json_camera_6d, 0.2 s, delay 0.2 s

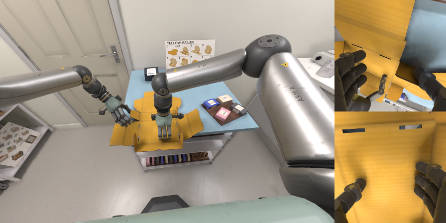R -17 101 628, 0 66 75, 10 75 -66, 80, tips 0 -49 145, 23 49 147, 0 48 147, -23 48 147. L -212 34 642, 61 66 44, -9 -50 86, 78, tips 0 49 145, 23 -47 147, 0 -47 146, -23 -47 147. Base. Head -6 47. Camera 550, 0 -68 -73
{"right": {"position": [-0.017, 0.101, 0.628], "rotation": [0.995, -0.074, 0.065, 0.099, 0.746, -0.658], "gripper": 0.080, "thumb": [0.000, -0.049, 0.145], "index": [0.023, 0.049, 0.147], "middle": [0.000, 0.048, 0.147], "ring": [-0.023, 0.048, 0.147]}, "left": {"position": [-0.212, 0.034, 0.642], "rotation": [-0.790, 0.561, 0.247, -0.086, -0.501, 0.861], "gripper": 0.078, "thumb": [0.000, 0.049, 0.145], "index": [0.023, -0.047, 0.147], "middle": [0.000, -0.047, 0.146], "ring": [-0.023, -0.047, 0.147]}, "base": [0.000, 0.000, 0.000], "head": [-0.101, 0.819]}

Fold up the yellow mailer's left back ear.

{"right": {"position": [-0.016, 0.109, 0.636], "rotation": [0.995, -0.078, 0.061, 0.099, 0.729, -0.678], "gripper": 0.080, "thumb": [0.000, -0.049, 0.145], "index": [0.023, 0.047, 0.147], "middle": [0.000, 0.049, 0.147], "ring": [-0.023, 0.047, 0.147]}, "left": {"position": [-0.146, 0.025, 0.640], "rotation": [-0.875, 0.443, 0.195, -0.087, -0.541, 0.837], "gripper": 0.078, "thumb": [0.000, 0.049, 0.145], "index": [0.023, -0.047, 0.147], "middle": [0.000, -0.047, 0.146], "ring": [-0.023, -0.047, 0.147]}, "base": [0.000, 0.000, 0.000], "head": [-0.101, 0.819]}
